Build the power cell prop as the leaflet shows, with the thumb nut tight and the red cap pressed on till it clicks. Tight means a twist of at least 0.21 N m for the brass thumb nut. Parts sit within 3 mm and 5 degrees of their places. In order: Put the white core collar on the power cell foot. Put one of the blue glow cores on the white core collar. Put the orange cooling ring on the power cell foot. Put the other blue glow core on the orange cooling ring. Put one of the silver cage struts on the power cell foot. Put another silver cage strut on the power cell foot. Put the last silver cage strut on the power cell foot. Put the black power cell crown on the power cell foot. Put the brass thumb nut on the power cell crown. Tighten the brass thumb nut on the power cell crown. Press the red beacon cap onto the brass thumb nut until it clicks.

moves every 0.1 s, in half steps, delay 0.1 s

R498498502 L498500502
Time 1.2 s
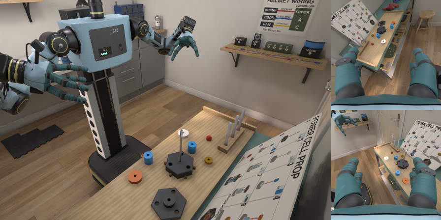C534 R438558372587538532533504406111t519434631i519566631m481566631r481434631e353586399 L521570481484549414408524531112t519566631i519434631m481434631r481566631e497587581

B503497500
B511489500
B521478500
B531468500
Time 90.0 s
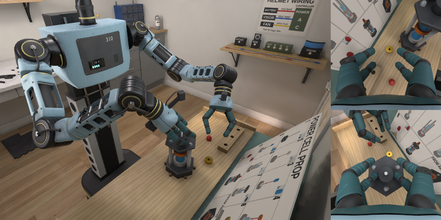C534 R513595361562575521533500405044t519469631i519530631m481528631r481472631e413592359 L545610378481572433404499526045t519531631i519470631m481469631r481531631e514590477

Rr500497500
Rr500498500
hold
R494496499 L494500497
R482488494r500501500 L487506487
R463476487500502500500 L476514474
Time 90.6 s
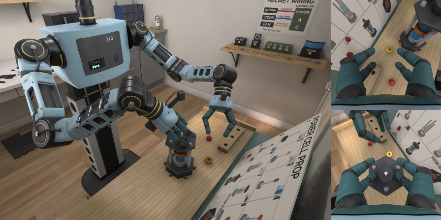C534 R512595361562575521533500405044t519469631i519530631m481530631r481469631e413592359 L545610378481572433404499526045t519531631i519470631m481469631r481531631e514590477

R438466475500512500500 L465528459500500498500
R419458465500522500500 L462536453
R403456456500530500500 L471540459
R396458451500536500500e422502477 L480534472
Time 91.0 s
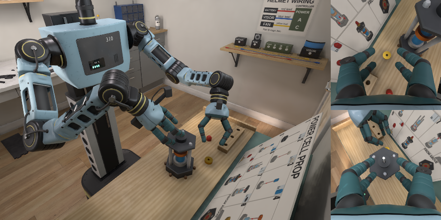C534 R502589356564575516524500403044t519469631i519530631m481530631r481470631e406593357 L540615370481572433404500526045t519531631i519470631m481469631r481531631e512591473

R392462449500540500500
R390464448500540500500 L496508498
R390468446502540500500
R390472446502538500500
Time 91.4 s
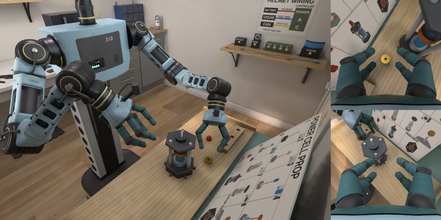C534 R483583347567575501501500400045t519469631i519530631m481530631r481470631e392593353 L538619368482572433404500526045t519531631i519470631m481469631r481531631e510591470

R396478447500536500500
R408488454500528500500
R429500466
R452508478500508502500
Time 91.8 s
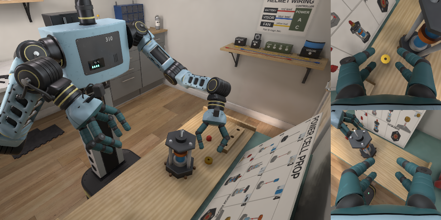C534 R466580337566574488482501402045t519469631i519530631m481530631r481470631e378593354 L538619368482572433404500526045t519531631i519470631m481469631r481531631e510591470

R475508490
hold
hold
hold
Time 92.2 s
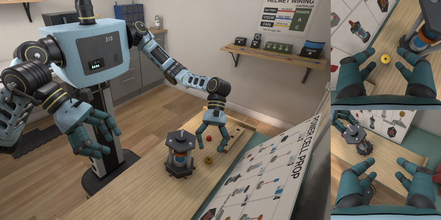C534 R461581335566574487480500402045t519469631i519530631m481530631r481470631e373594356 L538619368482572433404500526045t519531631i519470631m481469631r481531631e510591470

hold
hold
R500498504
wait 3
L498510496t500499500i500502500m500502500r500498500
L497524490t500495499i500508499m500507499r500492499
L493536483t500498500i500503500m500502500r500497500
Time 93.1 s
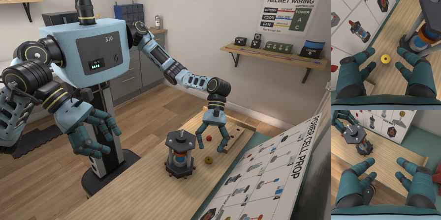C534 R461581335565574487480500402045t519469631i519530631m481530631r481470631e373594356 L538619368482572433404500526045t519531631i519470631m481469631r481530631e510591470

L494540481t500495499i500507499m500507499r500492499
L494538481t500500501i500498500m500499500r500502500
L493532485t500501500
L497520492m500497501
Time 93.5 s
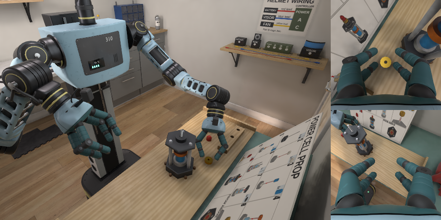C534 R461581335565574487480500402045t519469631i519530631m481530631r481470631e373594356 L537626364482572433404500526035t519527631i519475631m481474630r481524631e508591467

Lt500501500
hold
hold
Lt500495500i500504500m500505500r500496500
hold
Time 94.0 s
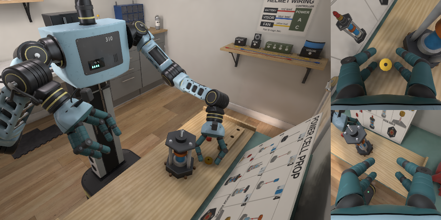C534 R461581335565574487480500402045t519469631i519530631m481530631r481470631e373594356 L537628363482572433404500526040t519529631i519472631m481472631r481528631e507591466

Lt500495500i500504500m500505500r500496500
Lt500495500i500504500m500505500r500496500
Lt500495500i500504500m500505500r500496500
Li500504500m500505500r500496500
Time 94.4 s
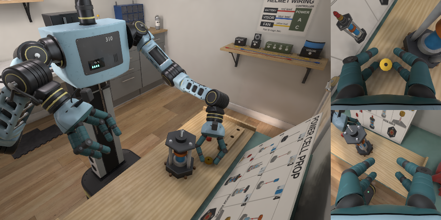C534 R461581335565574487480500402045t519469631i519530631m481530631r481470631e373594356 L537628363482572433404500526030t519523631i519477631m481476631r481523631e507591466

Lt500499500i500501500m500503499r500499500
Lt500496498i500506498m500508497r500493498
Lt500492497i500513496m500515495r500486496
Lt500489496i500517494m500520493r500481493
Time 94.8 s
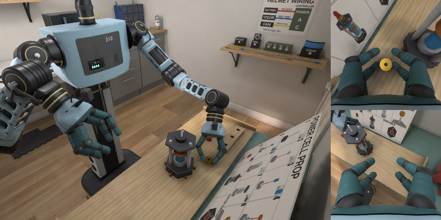C534 R461581335565574487480500402045t519469631i519530631m481530631r481470631e373594356 L537628363482572433404500526022t519519631i519480630m481479631r481522631e507591466

L498496504m500519493
L502484504t500507503i500492504m500501501r500498501
L505466506
L509436511r500497500
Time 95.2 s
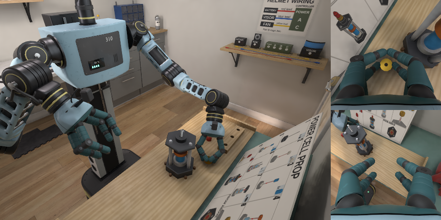C534 R461581335565574487480500402045t519469631i519530631m481530631r481470631e373594356 L537628363482572433404500526001t519510628i519493626m481480631r481521631e507591466

L507412513t500503501r500496500
L497394516m500503499r500495499
L485388517m500504499r500495499
L466384517i500499500
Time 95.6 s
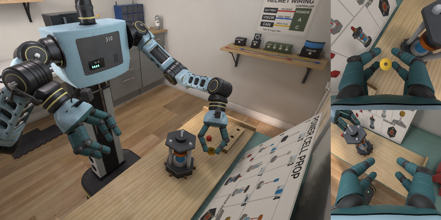C534 R461581335565574487480500402045t519469631i519530631m481530631r481470631e373594356 L538615364482572433403500526020t519519631i519482631m481479632r481521632e510589467

L450388516m500505498r500494498
L433396512e512486501
L421406507m500506498
L412420500r500494498
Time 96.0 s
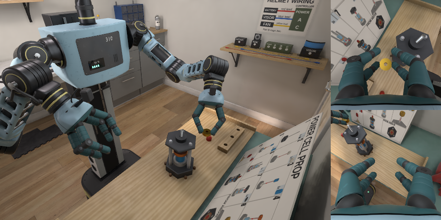C534 R461581335565574487480500402045t519469631i519530631m481530631r481470631e373594356 L531596367483572433403501526021t519519631i519481631m481479632r481520632e513587468

L412436494m500507498
L422456491r500493498
L441472489m500508498
L466486493
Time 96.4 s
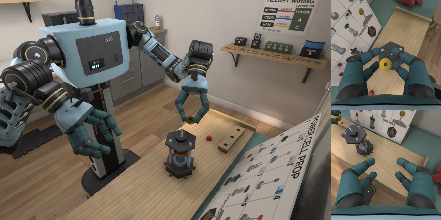C534 R461581335565574487480500402045t519469631i519530631m481530631r481470631e373594355 L516584366483572433403501526021t519519631i519481631m481479632r481520632e512586466

L484494499
Lm500509498r500492498
Lm500509497r500492497
hold
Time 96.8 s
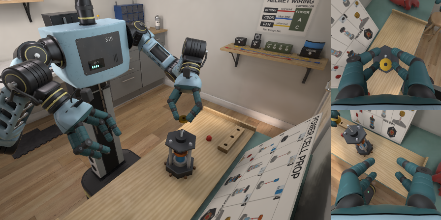C534 R461581335565574487480500402045t519469631i519530631m481530631r481470631e373594355 L512582365482572433403500526021t519519631i519481631m481479632r481520632e511586464

L500498500m500510497
L497500490r500491497
L492502477
L491506469m500510497r500490497
L491512469
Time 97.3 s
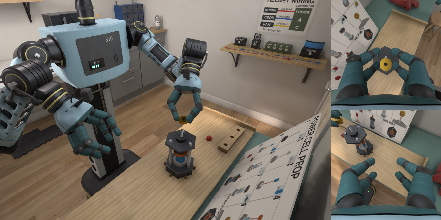C534 R461581335565574487480500402045t519469631i519530631m481530631r481470631e373594355 L512583363482572433404500526021t519519631i519481631m481480631r481521631e511585463

L494516479m500511497
L495516490r500489497
L498520500
L500522502m500511497
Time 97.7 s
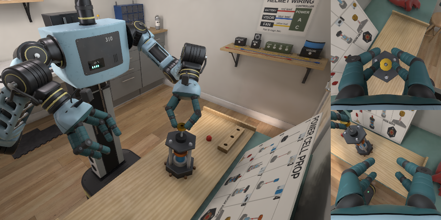C534 R461581335565574487480500402045t519469631i519530631m481530631r481470631e373594355 L510585358482572433404500526021t519519631i519481631m481480631r481521631e509585460

L500526504
L500526504m500512497r500488496
Lm500512496
Lr500487496
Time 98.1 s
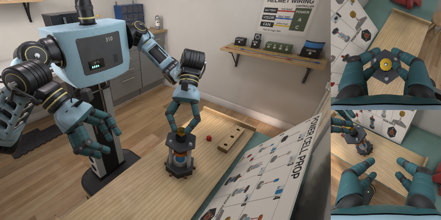C534 R461581335565574487480500402045t519469631i519530631m481530631r481470631e373594355 L510590358482572433404500526021t519519631i519481631m481480631r481521631e508587461

hold
Lm500513496
L500500502r500487496
Lr500486496
Lt500506500i500494500m500507497r500492497
Lt500510500i500490500m500502497r500497497
Lm500501497r500499497
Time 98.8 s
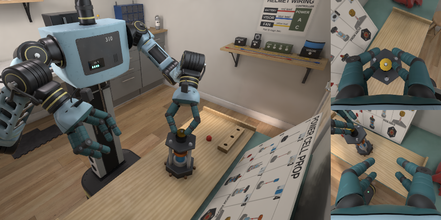C534 R461581335565574487480500402045t519469631i519530631m481530631r481470631e373594355 L510591358482572433404500526027t519522631i519479631m481480631r481520631e508587462

Lm500500498r500500498
L500498504t500501500m500499499r500501499
Lm500498500r500502500
Lm500497500r500502500
Lm500495501r500504501
Lm500495502r500505502
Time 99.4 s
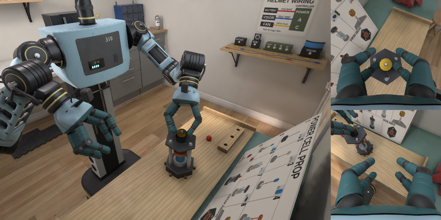C534 R461581335565574487480500402045t519469631i519530631m481530631r481470631e373594355 L510591358482572433404500526041t519528631i519471631m481477629r481523629e508587462

hold
hold
R511488509 L504492518m500499500
R525480516500500502500 L513486537500498500500
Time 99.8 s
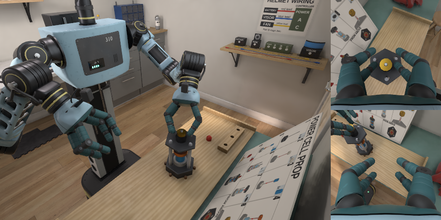C534 R461581335565574487480500402045t519469631i519530631m481530631r481470631e373594355 L510591358482572433404500526041t519528631i519471631m481472631r481527631e508587462

R550474528501496512500 L531488565502494500500
R571474540502494522500e581438445 L549498585506488501500
R586478548503492532500e600414438 L564516598508482501500
R590484548505490539500e613406449 L571532602512476499500t500499500i500502500m500502500r500498500
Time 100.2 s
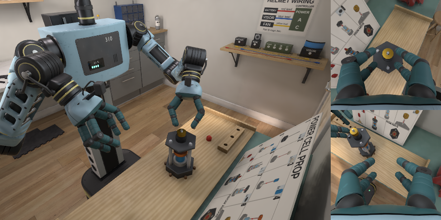C534 R469578339561578488482500402045t519469631i519530631m481530631r481470631e382589350 L515589367484573433403500523040t519528631i519471631m481472631r481528631e511589468

R590490548504490543500e623406468 L574546601512474499500m500501500r500499500
R592492548504488543500t500505500i500495500m500495500r500505500e626406487 L576556597514474499500
R592496550504490543500e624408505 L577566589512474499500
R592502550504490543500t500501500i500498500m500499500r500501500e623406521 L573574583512476499500
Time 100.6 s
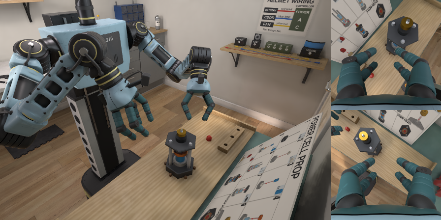C534 R484576347540591494487499401043t519470631i519530631m481529631r481471631e402573343 L528596384494577436400499508038t519527631i519473631m481473631r481527631e513593482

R592508550504490543500t500506498i500492498m500492498r500508498e619406536 L566582568512478499500
R590516550504488543500t500501500i500499500m500499500r500501500e616410554 L558588551510480499500
R584528547503490536500t500506498i500492498m500492498r500508498e611424568 L540580528508486499500
R575540543501492530500t500499501i500501501m500502501r500499501e594444574 L521562510
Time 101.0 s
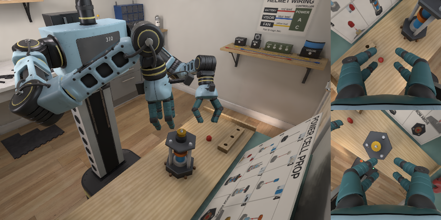C534 R500578355514599499494500400031t519476630i519524630m481524630r481476630e424556348 L540610396503581441400499495038t519527631i519473631m481473631r481527631e512596494

R552550529500496518500m500502501r500498501 L506536501
R527552516
R507548507
R500542504i500501500
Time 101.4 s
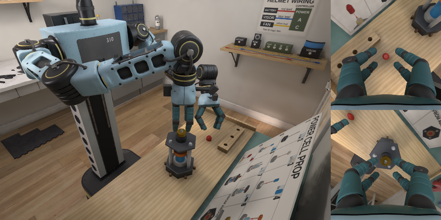C534 R511586360499600500497500400032t519475631i519524631m481524631r481476631e437550358 L544619397505582443400500492038t519527631i519473631m481473631r481527631e511598495

R498528502
hold
hold
hold
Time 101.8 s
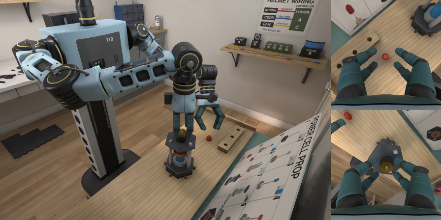C534 R511591361499600500497500400033t519475631i519525631m481525631r481475631e436553358 L543619397505582443400500492038t519527631i519473631m481473631r481527631e510598495

L498498500
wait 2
R496498500
L496498498
R494498499
R496500500
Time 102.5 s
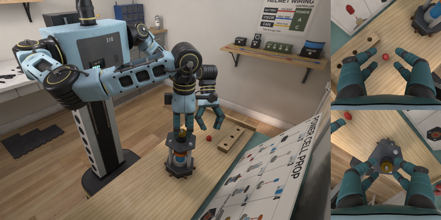C534 R511591361500600500497500400033t519475631i519525631m481525631r481475631e436553358 L543619397505582443400500492038t519527631i519473631m481473631r481527631e511598495

R496500500
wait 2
R496498500t500506500i500495500m500495500r500505500
R496496498500492500500
R496496498500454500500t500506500i500495500m500495500r500505500
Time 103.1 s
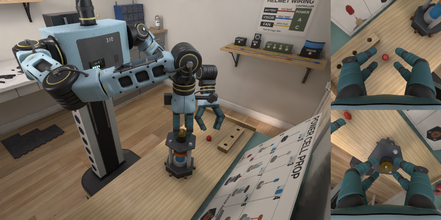C534 R511592361500600500498500400029t519478631i519523631m481523631r481477631e436553358 L543619397505582443400500492038t519527631i519473631m481473631r481527631e511598495

R496498500500412500500t500502500i500498500m500498500r500502500
R496500502500380500500t500505498i500493498m500493498r500507498
R496500502500370500500t500501500i500499500m500499500r500501500
R496498500500366500500t500505498i500494498m500494498r500506498e498486498
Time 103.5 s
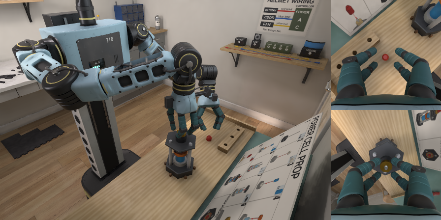C534 R511591360500600500548500412018t519483631i519517631m481518630r481482631e436553358 L543619397505582443400500492038t519527631i519473631m481473631r481527631e511598495

R498498500502366500500t500499501i500501501m500500501r500500501
R498498500502366500500
R498498500502366500500i500502501m500502501
R496498502500366500500
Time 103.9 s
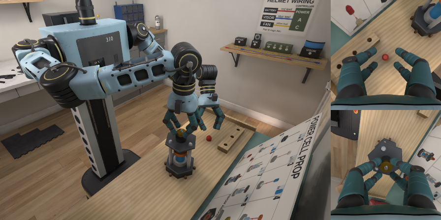C534 R511591360500600500596500474017t519483631i519517631m481517631r481483631e435551357 L543619397505582443400500492038t519527631i519473631m481473631r481527631e510598495

R496498502500366500500
R496500502500366500500
R498500500500366500500e502492502
R498500500500366500500
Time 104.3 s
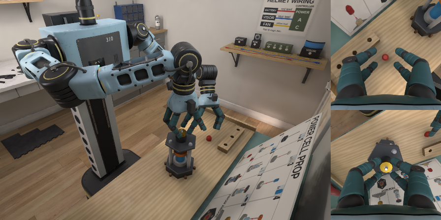C534 R510591360500600500585500552018t519483631i519517631m481518631r481483631e435551357 L543619397505582443400500492038t519527631i519473631m481473631r481527631e510598495

R498498500500366500500
R496498502500366500500
R496498502500366500500
R496498502500366500500e500492500
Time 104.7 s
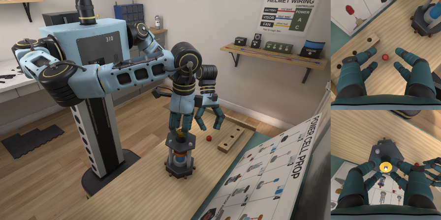C534 R511591360500600500521500598018t519483631i519518631m481518631r481483631e435550357 L543619397505582443400500492038t519527631i519473631m481473631r481527631e510598495

R498500500500366500500
R498500500500366500500
R498502500500366500500
R496502502500366498500
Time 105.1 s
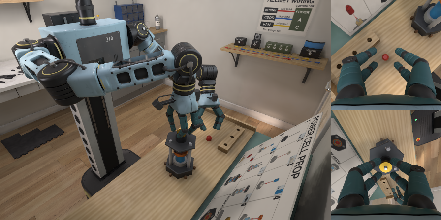C534 R511591360499600500444500583018t519483631i519518631m481518631r481483631e435549357 L543619397505582443400500492038t519527631i519473631m481473631r481527631e510598495

R496504502500374498500e500496500 Le501500494
R496502502500412500500
R498500500500454500500
hold
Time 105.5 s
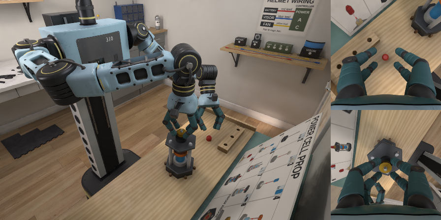C534 R510592360500600500405500530018t519483631i519518631m481518631r481483631e435548356 L543619397505582443400500492038t519527631i519473631m481473631r481527631e510598495

Rt500506500i500495500m500495500r500506500
hold
Rt500506500i500495500m500495500r500506500
Rt500506500i500495500m500495500r500506500
